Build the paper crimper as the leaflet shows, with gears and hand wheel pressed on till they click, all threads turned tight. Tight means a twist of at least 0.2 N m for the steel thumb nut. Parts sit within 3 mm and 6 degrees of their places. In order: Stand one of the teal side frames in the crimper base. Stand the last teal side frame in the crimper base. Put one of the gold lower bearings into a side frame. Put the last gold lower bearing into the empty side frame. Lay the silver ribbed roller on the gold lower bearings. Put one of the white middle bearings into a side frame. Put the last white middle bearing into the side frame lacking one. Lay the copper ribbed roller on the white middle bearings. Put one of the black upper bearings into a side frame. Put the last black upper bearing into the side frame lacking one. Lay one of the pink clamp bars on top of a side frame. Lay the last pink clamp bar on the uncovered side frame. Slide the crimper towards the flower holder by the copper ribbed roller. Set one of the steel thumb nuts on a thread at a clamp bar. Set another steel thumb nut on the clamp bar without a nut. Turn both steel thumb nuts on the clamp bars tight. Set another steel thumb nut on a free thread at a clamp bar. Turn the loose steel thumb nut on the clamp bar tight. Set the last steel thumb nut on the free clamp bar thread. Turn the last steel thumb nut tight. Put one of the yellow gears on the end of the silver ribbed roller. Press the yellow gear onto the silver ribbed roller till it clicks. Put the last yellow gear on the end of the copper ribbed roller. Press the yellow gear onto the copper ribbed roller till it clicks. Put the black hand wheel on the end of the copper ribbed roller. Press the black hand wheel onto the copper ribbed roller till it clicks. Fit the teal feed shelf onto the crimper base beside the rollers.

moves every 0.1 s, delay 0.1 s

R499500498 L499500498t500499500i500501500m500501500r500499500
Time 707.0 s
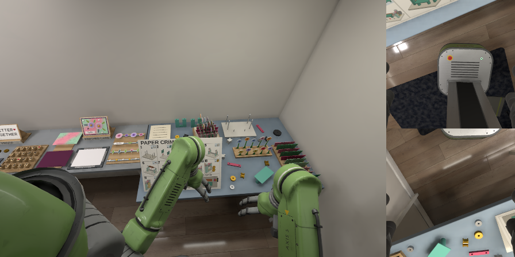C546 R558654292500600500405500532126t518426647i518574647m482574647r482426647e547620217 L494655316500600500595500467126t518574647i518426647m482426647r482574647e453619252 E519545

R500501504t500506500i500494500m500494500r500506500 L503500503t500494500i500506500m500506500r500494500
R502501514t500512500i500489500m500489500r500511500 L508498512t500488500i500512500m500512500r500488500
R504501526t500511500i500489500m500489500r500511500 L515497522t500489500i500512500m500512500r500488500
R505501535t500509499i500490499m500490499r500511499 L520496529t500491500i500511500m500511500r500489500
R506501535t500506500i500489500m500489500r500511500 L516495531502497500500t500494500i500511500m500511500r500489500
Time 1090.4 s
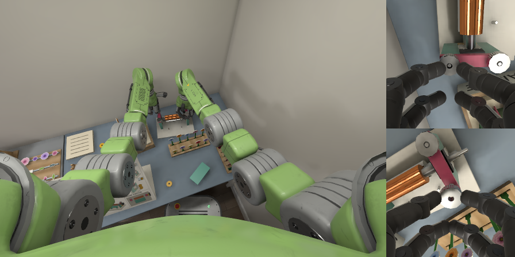C562 R488689370496600494596502471018t518484646i518518646m482504645r482493645e521607305 L442693380500600500523500403010t519513646i518487647m482488646r482513646e446621303 E500562

Ri502486495 L500504502500525500500
Ri502486495 L501504505500545500500
Ri502486495 L502504506499556500500i500498501
Ri502486495 L504503505499560501500
Ri502486495 L506503504500561501500i500497502
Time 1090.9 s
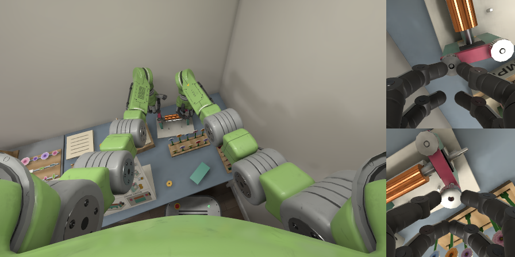C562 R488689371497600494596502471018t518484646i518518646m482504645r482493645e521607306 L442693384500600500463501407008t519513646i518489645m482488646r482513646e446616308 E500562

Ri502486495 L508503503500561500500i500496502
Ri502486495 L509503501500561501500
Ri502486495 L510503499500561501500i500495503e505488508
Ri502486495 L511503497499561501500
Ri502486495 L510503495499561501500i500495503
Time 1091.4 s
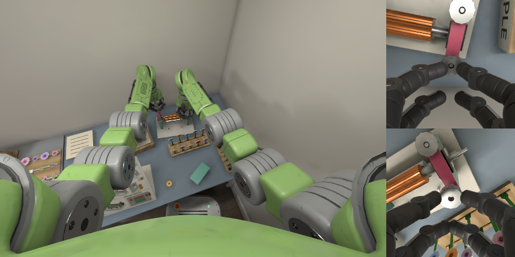C562 R488689370496600494596502471018t518484646i518518646m482504645r482493645e521607305 L445693386500600501402500478008t519513646i518489645m482488646r482513646e447612310 E500562

Ri502486495 L510504493500561500500i500494503
Ri502486495 L509504491500561500500i500494503
Ri502486495 L507504490500561500500
Ri502486495 L505504488500561500500i500493503
Ri502486495 L504504488500561500500i500492503
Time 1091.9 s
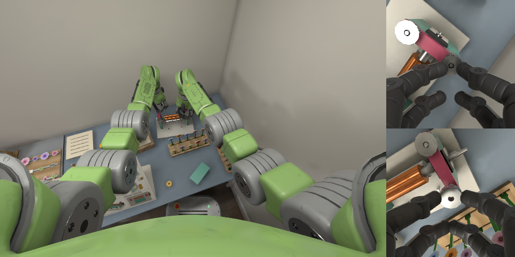C562 R488689370496600494596502471018t518484646i518518646m482504645r482493645e520607306 L450693385500600500435500576008t519513646i518489646m482488646r482513646e449611310 E500562

Ri502486495 L502504487500561500500
Ri502486495 L500504487500561500500i500492503e500500492
Ri502486495 L497504488500561500500i500492504e499498493
Ri502486495 L496503489500558500500e498498494
Ri503486495 L495500491500548500500i500491504
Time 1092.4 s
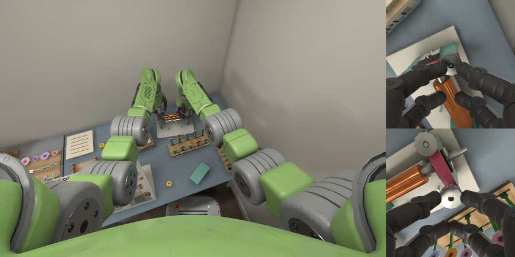C562 R488689371496600494596502471018t518484646i518518646m482504645r482493645e520607306 L450693380500600500547500588009t519513646i518488646m482488646r482513646e449612304 E500562

Ri503486495 L496499493500535500500
Ri503486495 L497499496500519500500
Ri503486495 Li500502499
Ri503486495 Li500506497
Ri503486495
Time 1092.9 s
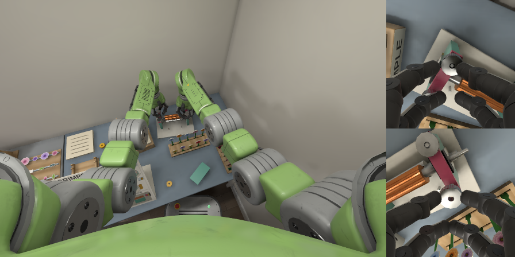C562 R488689370497600494596501471018t518484646i518518646m482504645r482493645e521607305 L449693378500600500579500562016t519513646i518481650m482488646r482513646e449612302 E500562

Ri503486495 L502498499500496500500
Ri503486495 L503498501500484500500i500502499
Ri503486495 L504498503500470500500
Ri503486495 L505498505500456500500
Ri503486495 L504498506500446500500
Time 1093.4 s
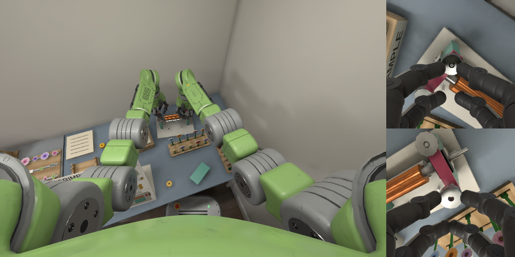C562 R488689370496600494596502471018t518484646i518518646m482504645r482493645e521607305 L450693379500600500563500578010t519513646i518487646m482488646r482513646e450612303 E500562

Ri503486495 L503499507500441500500
Ri503486495 L501499507500440500500
Ri503486495 L499498507500441500500
Ri503486495 L497498507500441500500
Ri503486495 L495499506500440500500
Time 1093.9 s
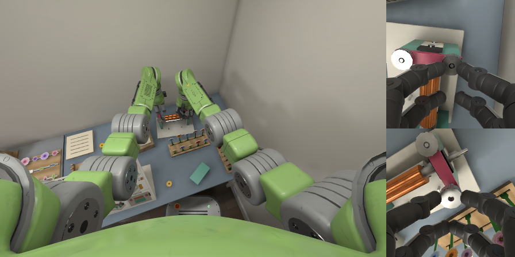C562 R488689370496600494596502471018t518484646i518518646m482504645r482493645e521607305 L450692384500600500455500589010t519513646i518487646m482488646r482513646e450612308 E500562

Ri503486495 L494499504500440500500
Ri503486495 L493499503501441500500
Ri503486495 L492498501501441500500
Ri503486495 L492498498500441500500
Ri503486495 L492498497500440500500
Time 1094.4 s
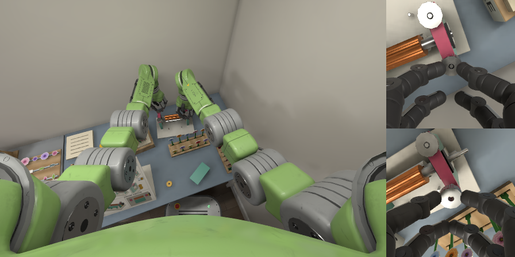C562 R488689370496600494596502471018t518484646i518518646m482504645r482493645e521607305 L447692386500600500400500502010t519513646i518487646m482488646r482513646e448612310 E500562

Ri503486495 L492499495500440500500
Ri503486495 L493500493500441500500
Ri503486495 L494499491500441500500
Ri503486495 L496498491500441500500
Ri503486495 L498499490500440500500
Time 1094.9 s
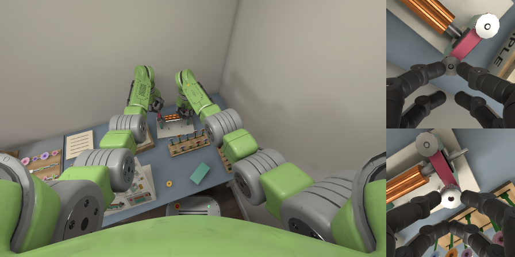C562 R488689370496600494596502471018t518484646i518518646m482504645r482493645e521607305 L443692384500600500443500418010t519513646i518487646m482488646r482513646e446616307 E500562

Ri503486495 L500499490500444500500
Ri503486495 L501501491500454500500
Ri503486495 L501502494500471500500
Ri503486495 L500503498500498500500
Ri503486495 L500503502500524500500
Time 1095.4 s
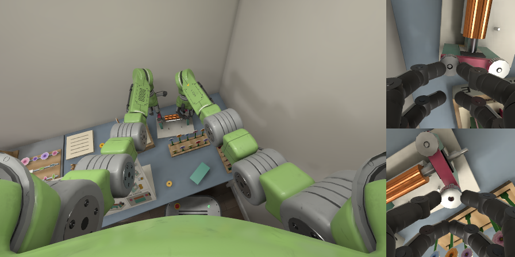C562 R488689370496600494596502471018t518484646i518518646m482504645r482493645e521607305 L442693380500600500527500404010t519513646i518487646m482488646r482513646e446620303 E500562

Ri503486495 L501503505500544500500i500499501
Ri503486495 L503503506500556500500
Ri503486495 L505502506499561501500i500497502
Ri503486495 L506502505499561501500
Ri503486495 L508503504500561500500
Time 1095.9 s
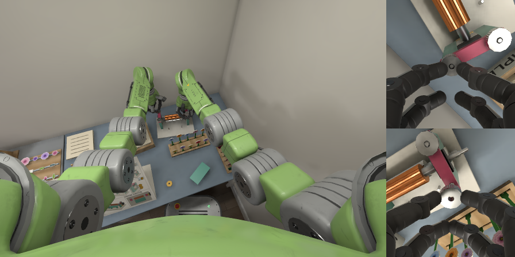C562 R488689371497600494596502471018t518484646i518518646m482504645r482493645e521607306 L443693384500600500453500412008t519513646i518489645m482488646r482513646e446616308 E500562

Ri503486495 L509503501500561500500i500496502
Ri503486495 L510502499500561501500i500495503
Ri503486495 L510503497500560501500i500495503e505490505
Ri503486495 L510503495500560500500i500494503e504492503
Ri503486495 L510503493500561500500i500494503e504497500
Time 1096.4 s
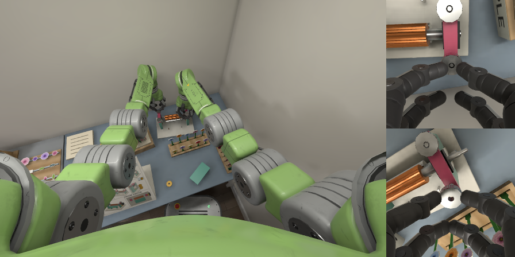C562 R488689370496600494596502471018t518484646i518518646m482504645r482493645e521607305 L447693387500600500400500500008t519513646i518489646m482488646r482513646e448611311 E500562

Ri503486495 L509503492500561500500
Ri503486495 L507503490500561501500i500493503
Ri503486495 L505504488500561501500
Ri503486494 L504504487500561500500i500493503
Ri503486494 L502504487499561500500
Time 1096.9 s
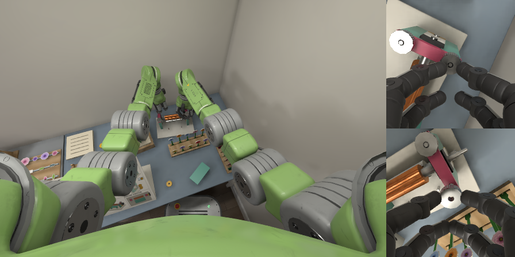C562 R488689370496600494596502471018t518484646i518518646m482504645r482493645e520607305 L451693384500600500463499593009t519513646i518488646m482488646r482513646e450612308 E500562

Ri503486495 L500504487500561500500
Ri503486495 L497504488500561500500
Ri503486495 L495503489500557500500i500493503
Ri503486495 L495502491499548500500e497496497
Ri503486495 L496500494499531500500e498494500
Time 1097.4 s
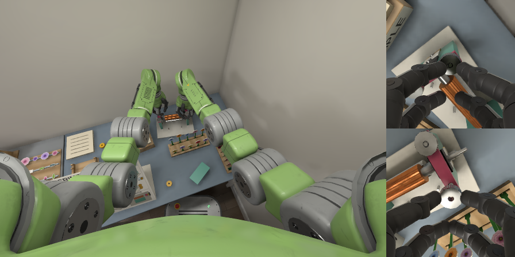C562 R488689371496600494596502471018t518484646i518518646m482504645r482493645e520607306 L450693380500600501555500583009t519513646i518488646m482488646r482513646e450613304 E500562

Ri503486495 L499499498500503500500
Ri503486495 L502498501500477499500
Ri503486495 L504498504500457499500i500498500
Ri503486495 L504497506500445500500i500504498
Ri503486495 L503498507500441500500i500505498
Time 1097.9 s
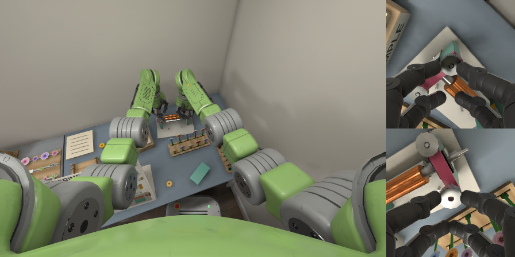C562 R488689370497600494596502471018t518484646i518518646m482504645r482493645e521607305 L451693380500600500539500592015t519513646i518482649m482488646r482513646e450612305 E500562

Ri503486495 L502498507500441500500
Ri503486495 L499499507500441500500
Ri503486495 L497499506500440500500
Ri503486495 L495499506500440500500
Ri503486495 L494499504500440500500
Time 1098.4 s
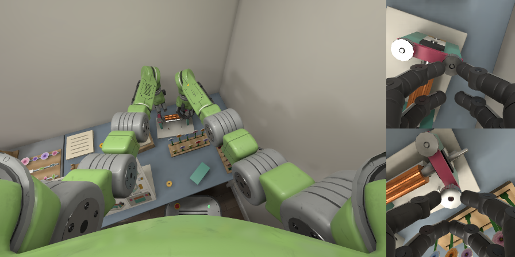C562 R488689370496600494596502471018t518484646i518518646m482504645r482493645e520607305 L450693384500600500445500584011t519513646i518486647m482488646r482513646e450612308 E500562

Ri503486495 L493498503500441500500
Ri503486495 L492498501500441500500
Ri503486495 L491499499500440500500
Ri503486495 L492499497500440500500
Ri503486495 L492498495500441500500
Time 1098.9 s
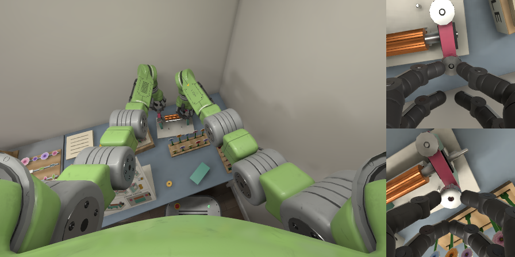C562 R488689370496600494596502471018t518484646i518518646m482504645r482493645e521607305 L446693386500600500400500491011t519513646i518486647m482488646r482513646e448612310 E500562

Ri503486495 L493499492500441500500
Ri503486495 L494499491500441501500
Ri503486495 L496499491500440500500
Ri503486495 L498499490500440500500
Ri503486495 L500499490500444500500
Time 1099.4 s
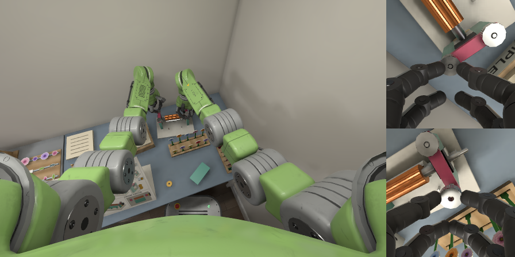C562 R488689370496600494596502471018t518484646i518518646m482504645r482493645e521607305 L442693383500600500473500404011t519513646i518486647m482488646r482513646e446618305 E500562

Ri503486495 L501500491500454500500
Ri503486495 L501503494500471500500
Ri503486495 L500503499500499500500
Ri503486495 L500504502500525500500
Ri503486495 L501504505499546500500
